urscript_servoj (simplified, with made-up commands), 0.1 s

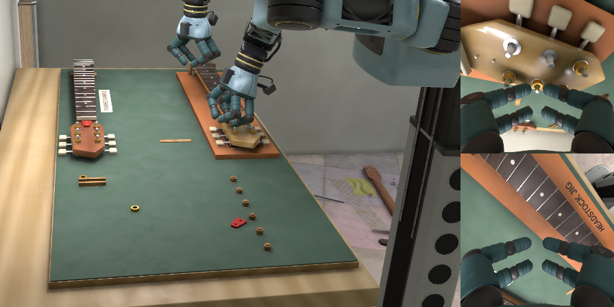R joints 113 55 -123 104 -80 74 82, 474 -266 102, 0 0 -100, -78 63 0, 13, tips 19 -15 109, 19 15 109, -19 14 109, -19 -14 109. L joints 100 13 -114 110 -108 78 -146, 423 23 57, 35 15 -93, -39 92 0, 14, tips 19 15 109, 19 -15 109, -19 -14 109, -19 14 109. Torso joints 720. Base. Camera 580 1346 574, -12 -91 -40, -99 10 7
right: servoj([1.9785, 0.9582, -2.1495, 1.8127, -1.4020, 1.2861, 1.4390])
right: rq_move(225)
right: set_thumb([0.019, -0.015, 0.109])
right: set_index([0.019, 0.015, 0.109])
right: set_middle([-0.019, 0.014, 0.109])
right: set_ring([-0.019, -0.014, 0.109])
left: servoj([1.7381, 0.2261, -1.9856, 1.9279, -1.8909, 1.3634, -2.5421])
left: rq_move(224)
left: set_thumb([0.019, 0.015, 0.109])
left: set_index([0.019, -0.015, 0.109])
left: set_middle([-0.019, -0.014, 0.109])
left: set_ring([-0.019, 0.014, 0.109])
set_torso([0.720])
set_base([0.000, 0.000, 0.0000])

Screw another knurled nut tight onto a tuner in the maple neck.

right: servoj([1.9779, 0.9583, -2.1496, 1.8118, -1.4017, 1.2859, 1.4381])
right: set_thumb([0.019, -0.015, 0.110])
right: set_index([0.019, 0.014, 0.109])
left: servoj([1.7127, 0.1818, -1.9594, 1.8544, -1.8175, 1.4559, -2.3310])
left: set_ring([-0.019, 0.013, 0.108])
set_base([0.000, 0.000, 0.0004])
